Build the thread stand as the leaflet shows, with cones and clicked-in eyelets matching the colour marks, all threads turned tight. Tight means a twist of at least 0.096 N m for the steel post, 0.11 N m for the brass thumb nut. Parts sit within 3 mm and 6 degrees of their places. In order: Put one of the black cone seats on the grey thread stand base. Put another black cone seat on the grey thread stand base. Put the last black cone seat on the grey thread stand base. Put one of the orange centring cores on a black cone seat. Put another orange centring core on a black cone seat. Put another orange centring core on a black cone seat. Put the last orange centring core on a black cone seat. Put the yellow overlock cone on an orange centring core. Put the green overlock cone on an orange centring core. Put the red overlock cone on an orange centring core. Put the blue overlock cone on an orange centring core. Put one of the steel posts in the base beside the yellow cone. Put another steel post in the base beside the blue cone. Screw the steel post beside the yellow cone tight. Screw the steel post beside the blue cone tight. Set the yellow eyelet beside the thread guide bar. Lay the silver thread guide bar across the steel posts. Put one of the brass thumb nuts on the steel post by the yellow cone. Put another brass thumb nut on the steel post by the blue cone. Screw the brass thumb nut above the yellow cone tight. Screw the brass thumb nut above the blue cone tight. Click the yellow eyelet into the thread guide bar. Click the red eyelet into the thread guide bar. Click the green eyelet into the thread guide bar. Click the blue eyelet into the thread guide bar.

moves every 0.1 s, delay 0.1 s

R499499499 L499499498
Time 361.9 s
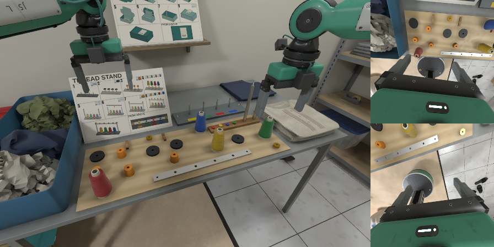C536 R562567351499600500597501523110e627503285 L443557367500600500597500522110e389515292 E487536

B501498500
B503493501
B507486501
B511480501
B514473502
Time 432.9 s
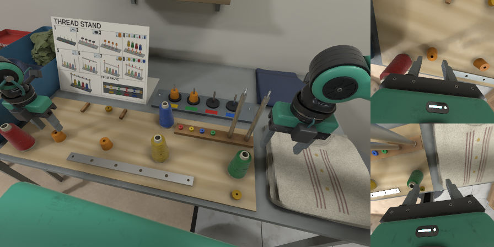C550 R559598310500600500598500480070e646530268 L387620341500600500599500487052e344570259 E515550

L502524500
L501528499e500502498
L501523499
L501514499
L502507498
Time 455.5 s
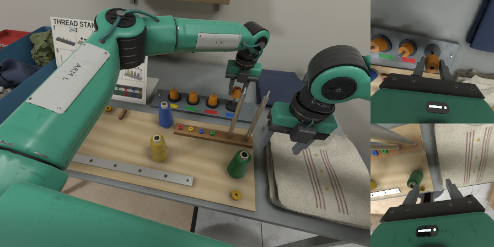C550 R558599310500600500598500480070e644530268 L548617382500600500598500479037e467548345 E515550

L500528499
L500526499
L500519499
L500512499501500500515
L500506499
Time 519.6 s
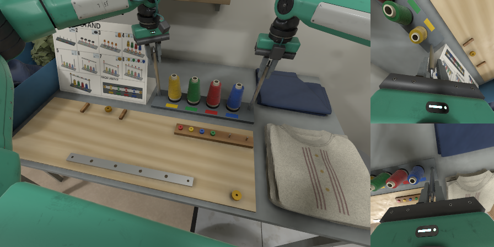C550 R565593378500600500598500479014e620537297 L470592398500600500422500438023e403538337 E515550

L501500498500442500500
L501499498501442500500
L501499499500442500500
L501500499500446500477
L501501498500466501500
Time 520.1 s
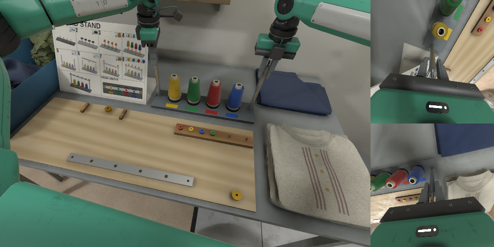C550 R565593378500600500598500479014e620537297 L470591399500600500510500400023e403536337 E515550

hold
L501500499500498500500
R501500498500504501500 L501500499500503500500
R501500498500523501500 L501500499500523500500e494504498
R501500499500544500500 L501500499500544500500
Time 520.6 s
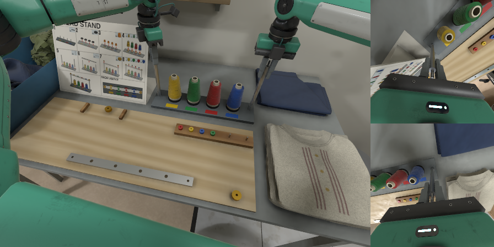C550 R565593378500600500596500472014e620536297 L470591398500600500532500405014e403535337 E515550

R501500499500553500500e486493507 L501500499500553500500
R501500499500555500500 L501500499500555500500
R501500499499555500500e485492507 L501500498500555500500
R501500499499555500500 L501500498499555500500
R501500499499555500500e485492506 L501500498499555500500
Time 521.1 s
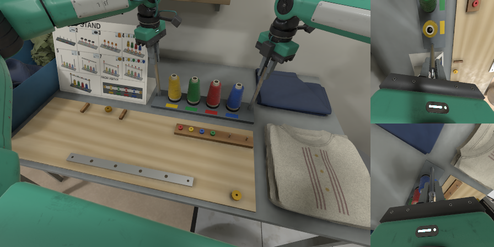C550 R565593378500600500528500404014e619533296 L470592399500600501437501422014e403538337 E515550

R501500499499555500500 L501501498499555500500
R501500499499554500500 L500501497499555500500e495505499
R501500499499551500500 L500501497499555500500
R501500499499532500500e484494508 L500501497499555500500
R501500498499511500500 L500501497499555500500
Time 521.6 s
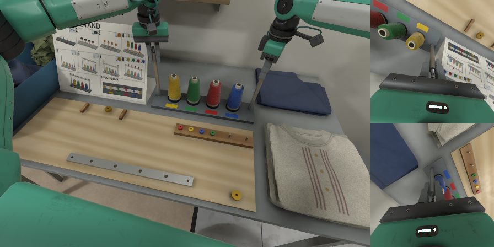C550 R565593378500600501436500423014e617529296 L470592399500600501401500516014e402540338 E515550

L499501497499555501500
L499501497499555501500
L499501498500555501500
L499501498500555501500
L498501498500555501500e494505498
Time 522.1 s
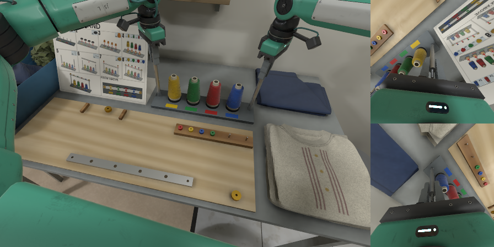C550 R565593378500600501433500426014e617528296 L471592399501600501465500594014e402543338 E515550

L498501498500555501500
L498501499500555501500
L498501499500551501500
L498501499500532501500
hold
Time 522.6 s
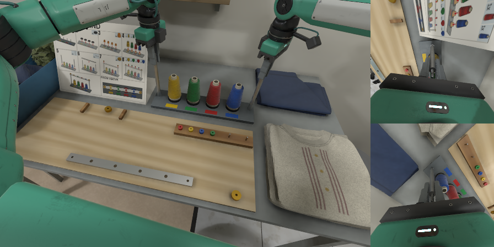C550 R565593378500600501433500426014e617528296 L471592398501600500558499581014e402544338 E515550

hold
hold
L500500498500500500500
hold
hold
hold
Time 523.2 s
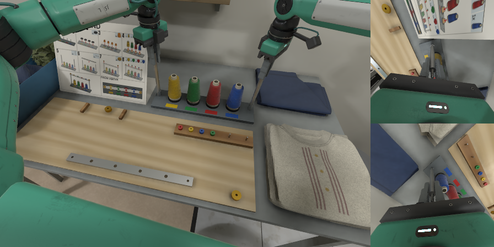C550 R565593378500600501433500426014e617528296 L471592398501600500562499578014e402544338 E515550

L500500498500500500500
hold
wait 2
R501500498499500500510 L500500498500499500510
R501500497499496500509 L500500498500495500509
R501500497500477500500 L500500499500475501500
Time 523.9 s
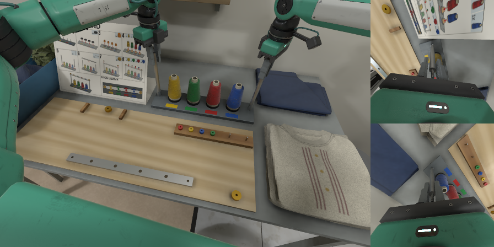C550 R565592378500600500435500424023e617529296 L471592398501600500560499580023e402544338 E515550

R502501498500457501500 L500501500500455501500
R502502499500448501500e489507510 L501501500500446500500
R501501499500446500500 L501500499500445500500
R500500498501445500500 L500499498500445500500
R501501498501445500500e490508509 L501500498501445500500e494499497
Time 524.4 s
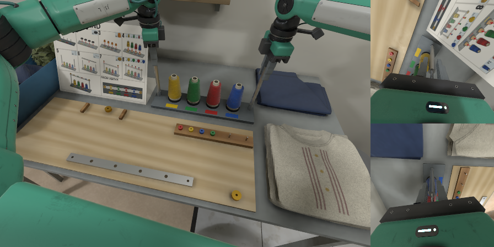C550 R565593378499600500523500403023e619533296 L470592398500600500469500595023e402544338 E515550

R502501499501446500500 L502500499501445500500
R501500499500446500500e488507510 L501500499500445500500
R501501499500446500500 L500500499500445500500
R500500498501445500500e489504509 L501500499500445500500
R501501498501445500500 L501500498500445500500
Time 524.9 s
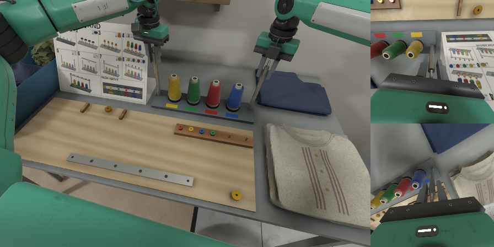C550 R565593378500600500596500471023e620537297 L470592399500600500402500520023e402542338 E515550

R501500499501446501500e488504509 L501500498500446501500
R501501499500446501500 L501500499500445501500e497498498
R502500499501446500500 L502500499500445500500
R501501498501446500500 L501500499501445500500
R501501498501445500500e488504509 L500500498500445500500
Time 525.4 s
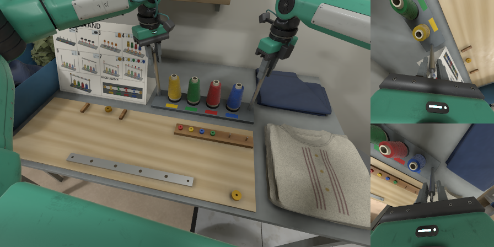C550 R565593378499600500574501567023e621541297 L470592399500600500434500425023e402539338 E515550

R501500499501445500500 L501500498500445500500
R501500498501446500500 L501500499500445500500e496498498
R501501498501446500500 L501500499500445500500
R501501498501446500500e487502510 L501500499500449500500
R501502499500445500500 L501500498500469500500
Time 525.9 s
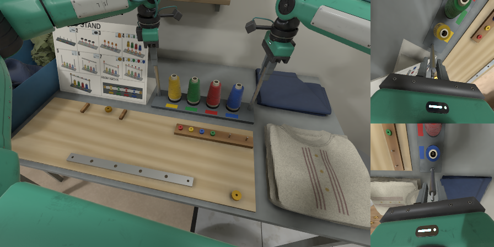C550 R565593378499600500480500598023e621543297 L470592399500600500530500405023e403537337 E515550

R500500499501445500500e487501509 L501499499500489500500
R501500499501446500500
R502500498501446500500 L501500498
R501501498500446501500e488501508
R501501499500446501500
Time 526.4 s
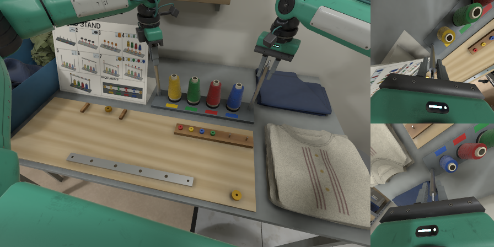C550 R565593378499600499405500532023e621545298 L470592399500600500539500408023e403537337 E515550

R500500499501446500500
R500501498501449500477e489502507 L501500499500500500477
R501501498501468500500 L501500499
hold
hold
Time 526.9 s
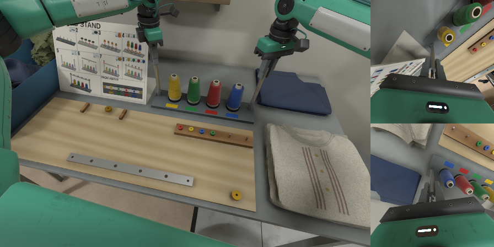C550 R565593378500600500407500464014e621546298 L470592398500600500539500408014e403537337 E515550

R501500499500504501500 L501500499500504500500
R501500499500523501500 L501500499500523500500
R501501499500544501500 L501500499500544500500
R501501499500553500500e488495507 L501500499500553500500
R502501499500554500500 L501500499500554500500
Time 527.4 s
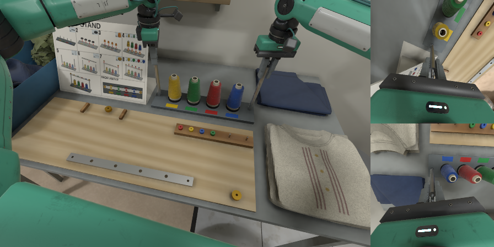C550 R565593378500600500402500518014e621545298 L470592399500600500485500401014e403538338 E515550

R502501499499555500500e487494507 L501500498500555500500
R502501499499555500500 L501500498500555500500e493507498
R502501498499555500500 L501500498500555500500
R502501498499555500500 L501500498500555500500
R502501498499555500500e487495507 L500500498500555500500
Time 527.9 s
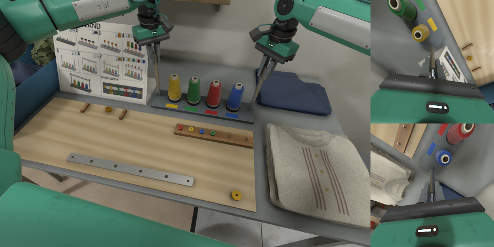C550 R565593378500600500466500594014e621543298 L471592399500600500407500464014e403541338 E515550

R502501498499555500500 L500500497500555500500e493506498
R503501498499555500500 L500500497500555500500
R503501497499555500500 L500500497500555500500
R503501497499555500500e487496508 L499500497500554500500
R502501497499555500500 L499500498500554500500
